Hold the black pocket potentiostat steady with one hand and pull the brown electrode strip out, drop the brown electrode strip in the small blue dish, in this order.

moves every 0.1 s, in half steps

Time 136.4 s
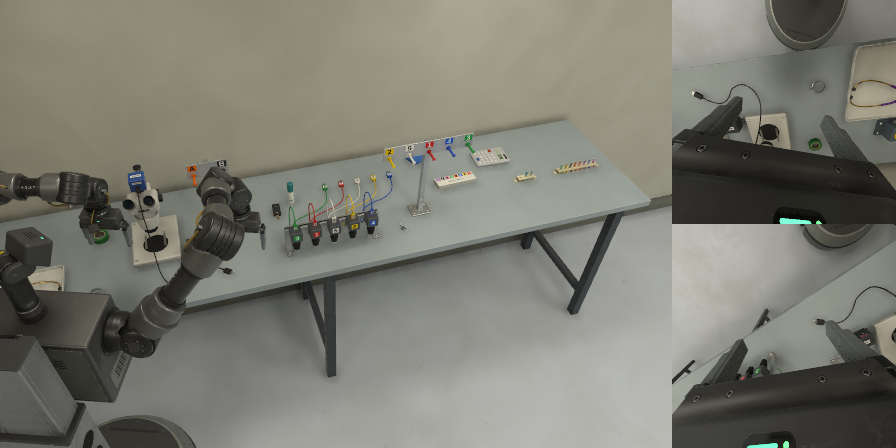C544 R430824567500600500400500507110e430748502 L328817563500600500400500507110e267750551

hold
R500496500 L500496500
R500488500e500490500 L500490500e500490500
R500478500e500478500 L498478500e500478502
R498468500e502468500 L498468500e498468502
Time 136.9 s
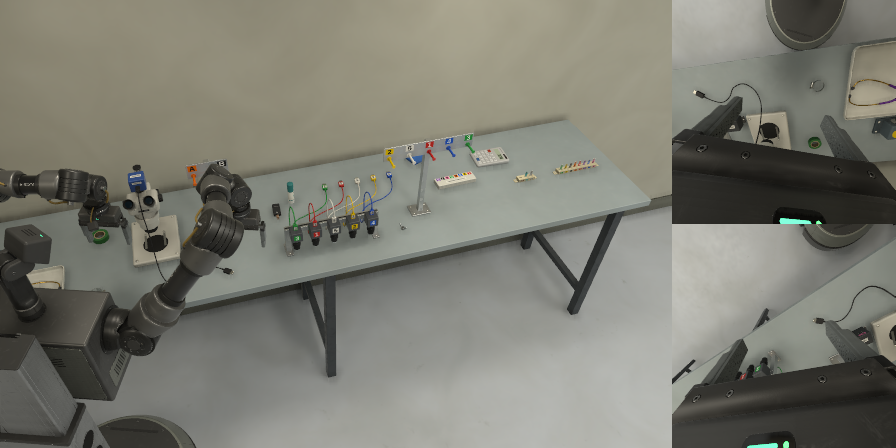C544 R430820567500600500400500507110e430745502 L328813563500600500400500507110e267748551

R498460498e500460500 L500460500e500460500
R500452498e496454500 L500452498e500454496
R500446500e494452500 L500446498e502452492
R500450500e496456500 L498450500e500454496
R500458500e500458500 L498458500e500458500
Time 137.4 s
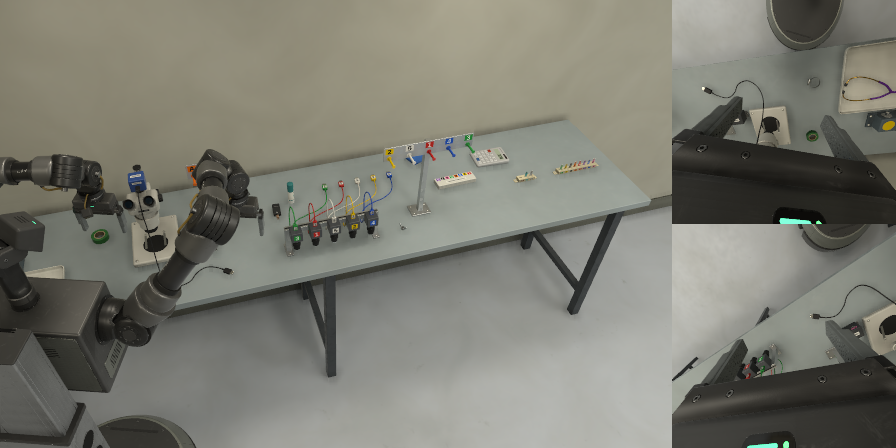C544 R430807567500600500400500507110e429734502 L328800563500600500400500507110e267736550

R500460500e500458500 L500460500e500458500
R500458500e500458500 L502458500e500458500
R500458500e502460500 L500460500e500460502
R498458500e500458500 L500458500e500458500
R498456500e500456500 L500456500e500456498
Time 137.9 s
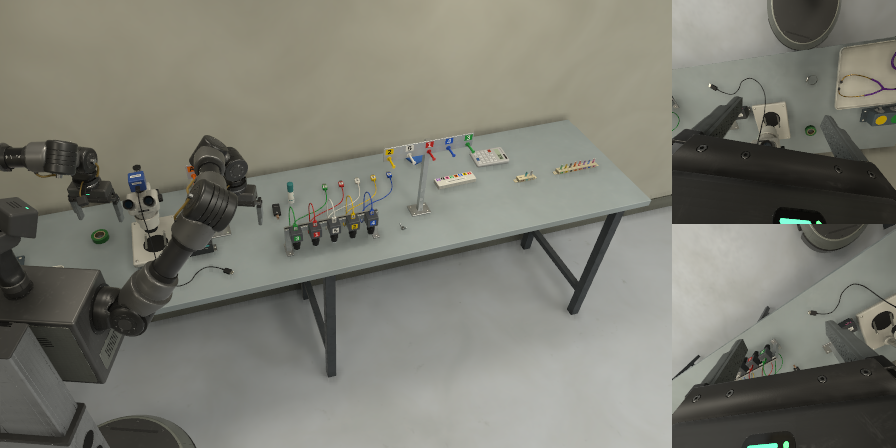C544 R430796567500600500400500507110e429722502 L329789563500600500400500507110e267725550

R500458500e502458500 L498458500e500458502
R500458500e502458500 L498458500e500458502
R500458500e500458500 L500458500e500458500
R500458500e500458500 L500458500e500458500
R500458500e500458500 L500458500e500458502
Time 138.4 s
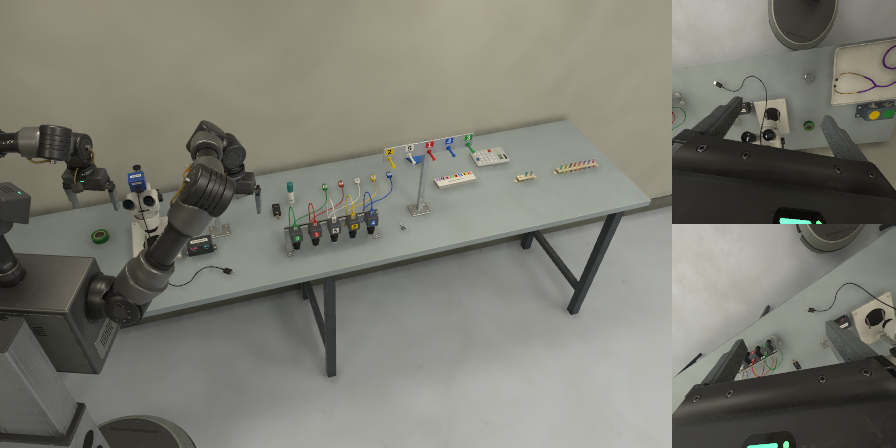C544 R430786567500600500400500507110e429711502 L328779563500600500400500507110e267713550

R498458500e500458500 L500458500e500458502
R498456498e500456500 L500456500e500456498
R500456498e500456500 L500456500e500456498
R500458500e500458500 L498458498e500458500
R500460500e502460500 L498460498e500460502
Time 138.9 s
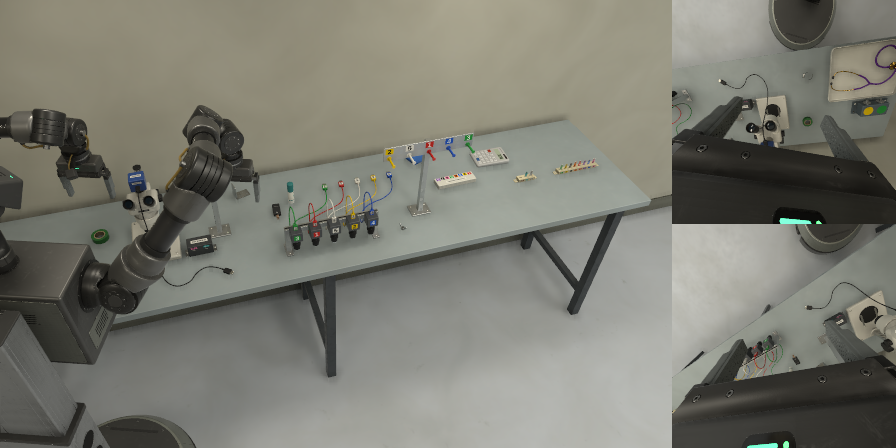C544 R430773567500600500400500507110e429699502 L328766563500600500400500507110e267702550

R500468500e506462500 L500468500e498464508
R500478500e506470500 L500478502e498472510
R500488500e504484500 L500488500
hold
L500498500
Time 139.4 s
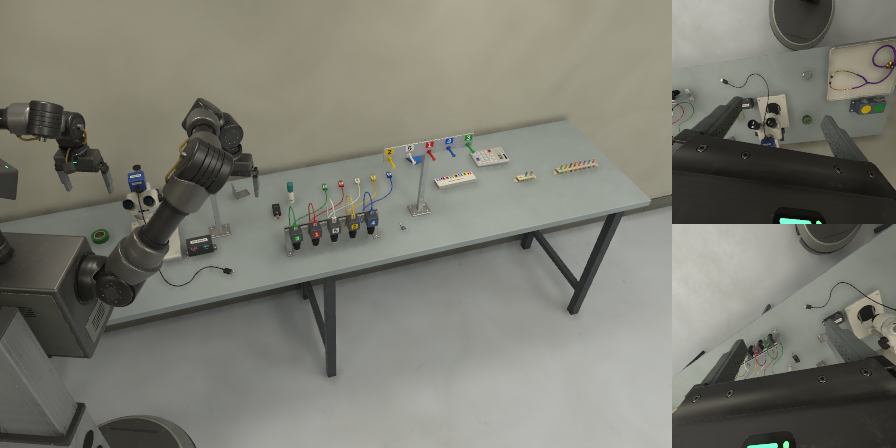C544 R430770567500600500400500507110e430693502 L329763563500600500400500507110e267696551

hold
L498498500
hold
hold
R502498496
R508498490502498502500
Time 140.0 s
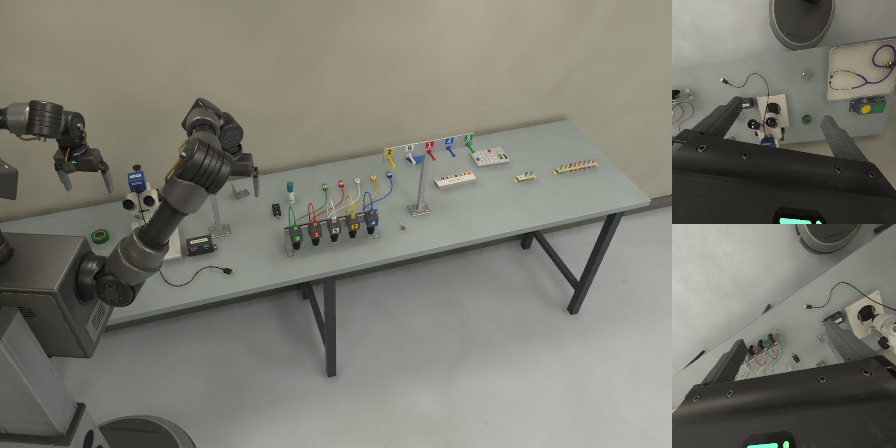C544 R430769566500600500400500507110e430693502 L328762563500600500400500507110e267696551

R515500481504496504500
R519500473506494506500
R523502469506492508500
R526506463508490510500
R524510459509488512500
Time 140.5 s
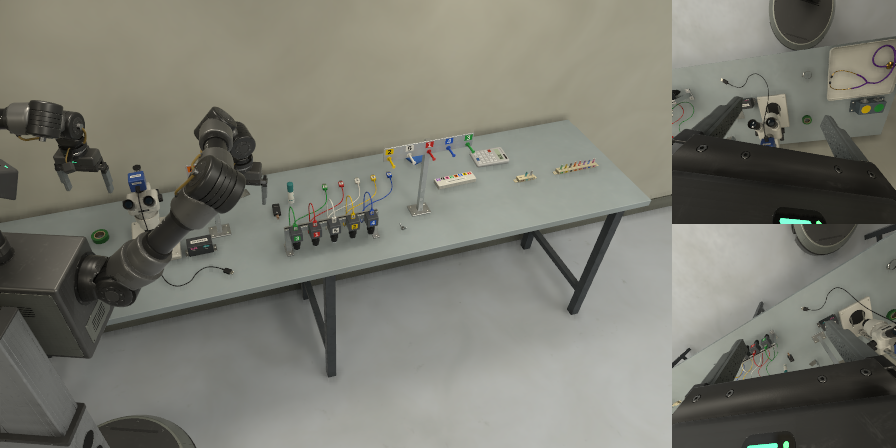C544 R436770558492599506400492500110e438698492 L328762563500600500400500507110e267696551

R522516457509484512500
R518524457511480515500
R512530458513478517500e543554436
R504536460515474519500
R494542466517468519500
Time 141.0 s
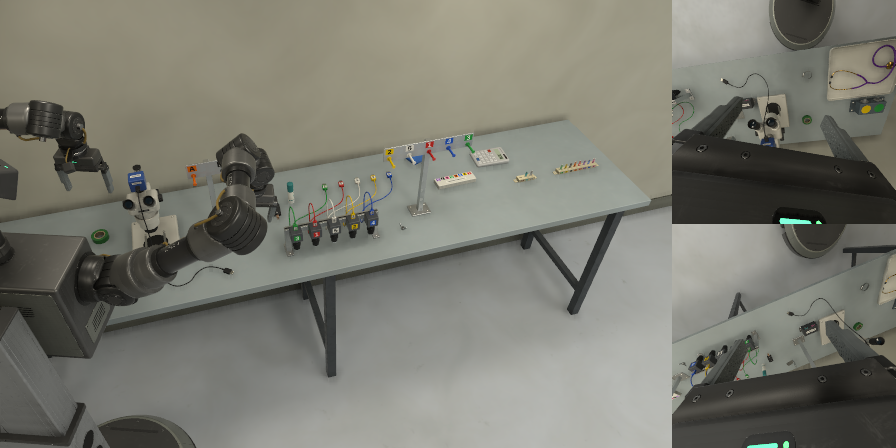C544 R439778547474595515405478477110e450712474 L328762563500600500400500507110e267696551

R481548475519464519500
R469550485521460519500
R456548492523456519500e541598482
R444546501527450517500e540608496
R434542509529448515500e534602512
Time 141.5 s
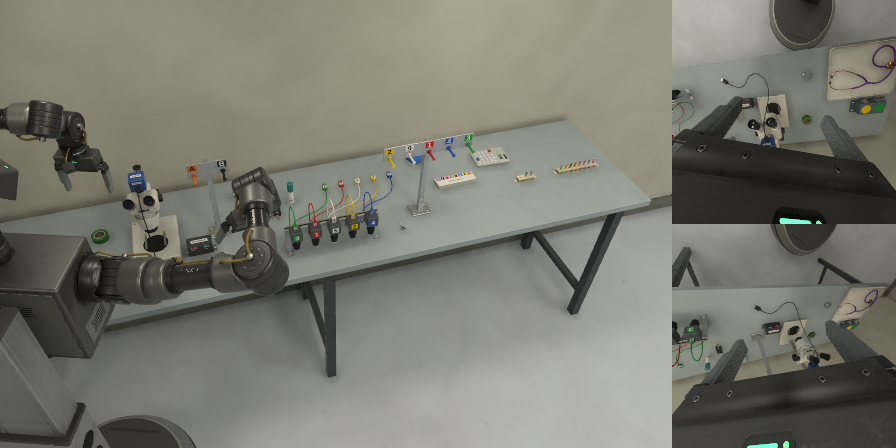C544 R428791545451585520428474436110e461737467 L329762563500600500400500507110e267696551

R425536515531444515500e527596527
R419528518531442513500e522590543
R411520522534440510500e517580557
R407512522536438508500e511570569
R409504520536438506500e505558572
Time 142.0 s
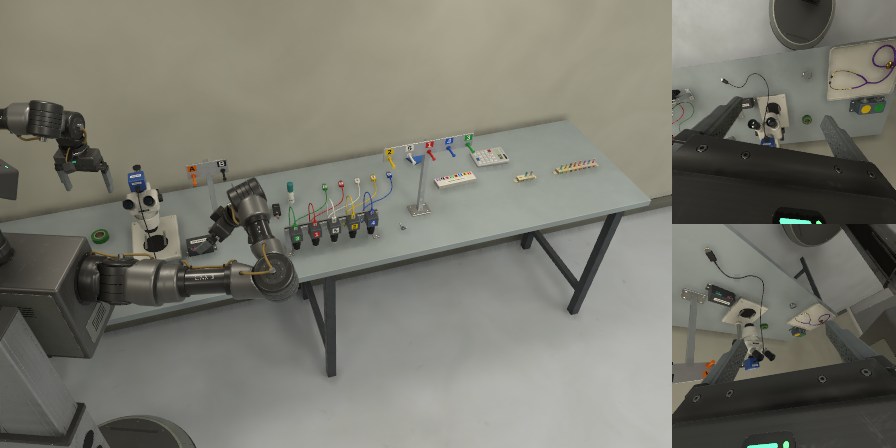C544 R406797550434574512476495403110e466760480 L329762563500600500400500507110e267696551

R411500516536440504500e498546578
R413494512536440500500e494526582
R420492508534442498500e490514584
R426488505534446498500e487506575
R434488501532450495500e487498571
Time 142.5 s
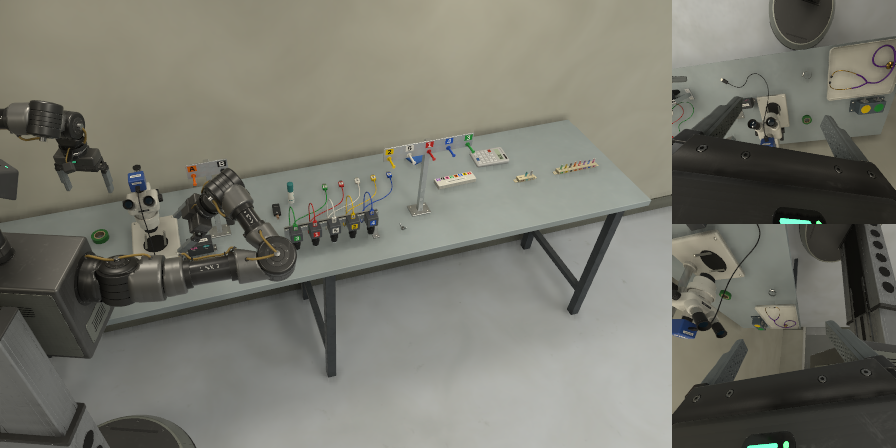C544 R386796553431573500525524406110e464767501 L328762563500600500400500507110e267696551

R444490497528454495500e483492565
R454490496524458493500e479484559
R460492496522462493500e480482553
R466492496518468495500e486482543
R474494497514474495500e486480535
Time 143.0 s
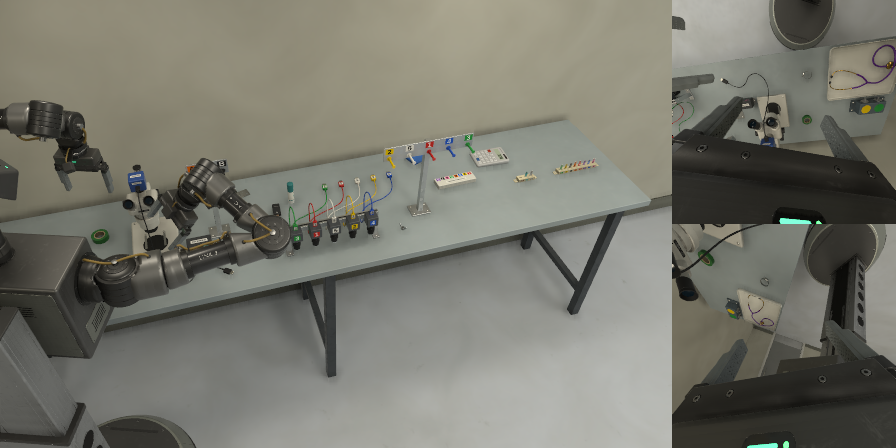C544 R373793552438578492560541432110e460763517 L328762563500600500400500507110e267696551

R480496495512480495500
R488496495508486496500
R492498498504492498500
hold
hold
hold
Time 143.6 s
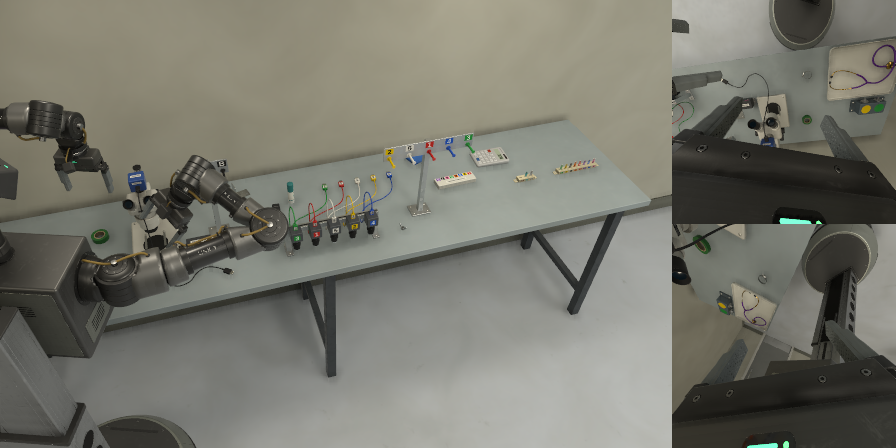C544 R371793551440580490567543440110e458761522 L328762563500600500400500507110e267696551

B500500497
B500500489
B500500477
R502500498 L502500498 B500500464
R504500496 B500500453
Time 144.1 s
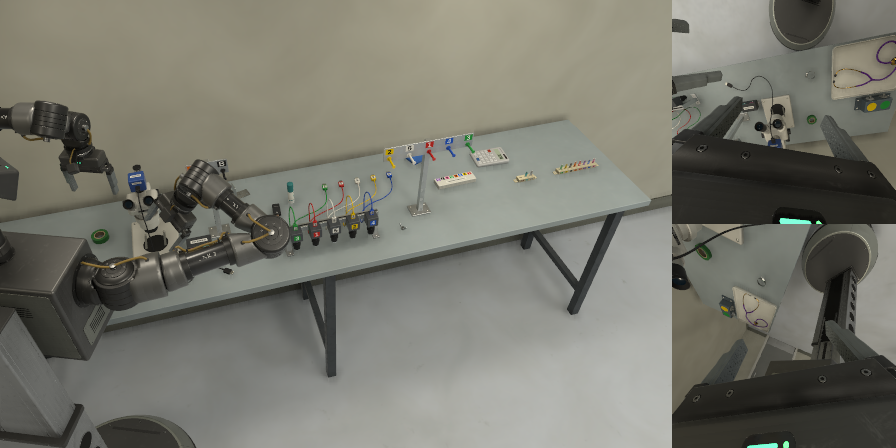C544 R375793547440580494563543435110e461761512 L334762562500600500401500513110e272696553

L504500496 B500500443
B500500436
R500498498 B500500430
B500500426
B500500424
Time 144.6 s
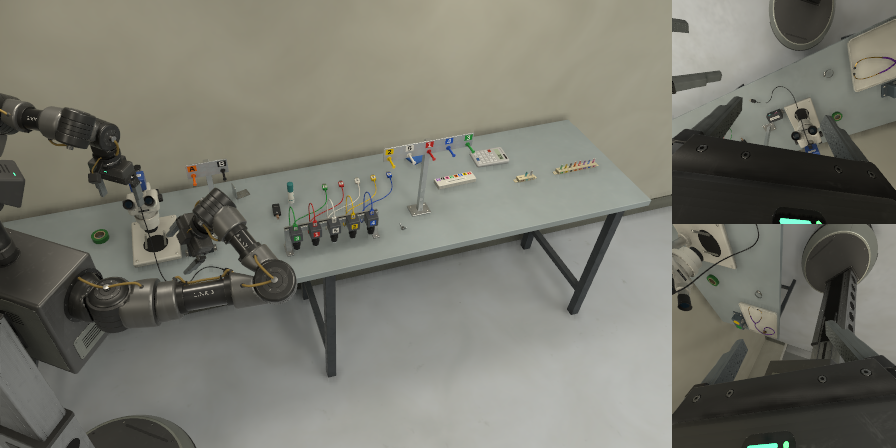C544 R393793527440580509545543422110e466761472 L356762551500600500407500537110e294696559

B500500423
B500500427
R500500500 L500500500 B500500429
B500500437
R498500502 B500500444
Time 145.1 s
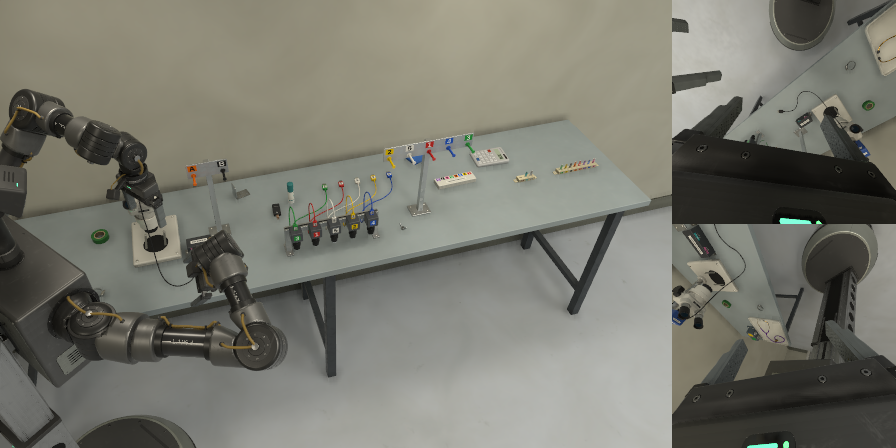C544 R406793501445580525523543413110e461761428 L377762534500600500421500561110e319696558

B500500453
B500500464
L498498504 B500500476
R498500504 B500500488
L496500504 B503500494
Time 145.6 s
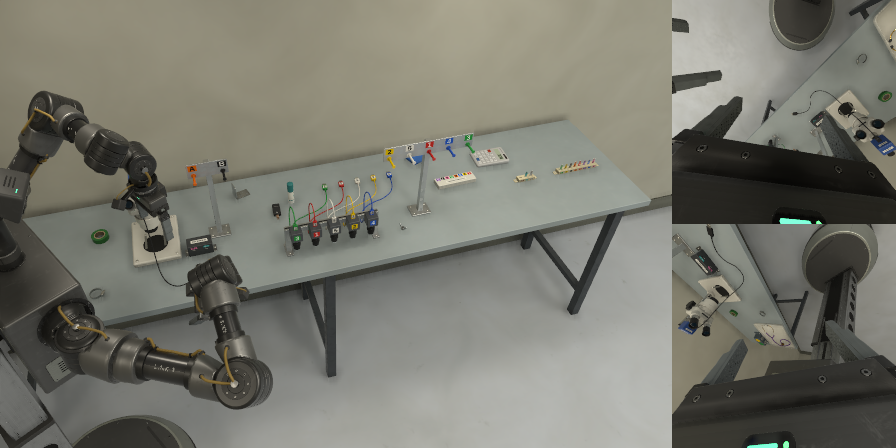C544 R409793489448580531512543411110e455761410 L384762525500600500429500570110e329696556

B512500489
B523500478
B534499467
B543498457
R508502500 L510502500 B551498449
